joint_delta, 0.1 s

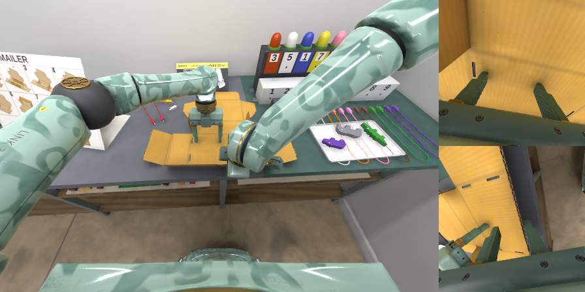R joints 130 9 -129 130 78 -63 59, 415 -35 69, 41 11 -91, -91 5 -41, 40. L joints 96 6 -103 59 138 -104 83, 534 43 17, -29 0 -96, 0 -100 0, 80. Torso joints 247. Base. Head 0 54. Camera 177 -1 471, 58 0 -81, 0 -100 0

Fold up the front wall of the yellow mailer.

R478571501490450556444499 L491498499494498501491500 B500500500
